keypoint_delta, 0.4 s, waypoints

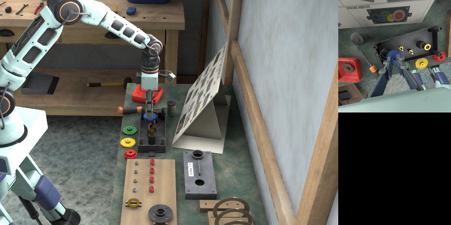R -52 970 1447, -1 100 0, 1 0 -100, 15. Base. Camera 1051, 1 56 83, 100 -3 0

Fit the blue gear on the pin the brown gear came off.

R500510500500500485500500515 B500500500
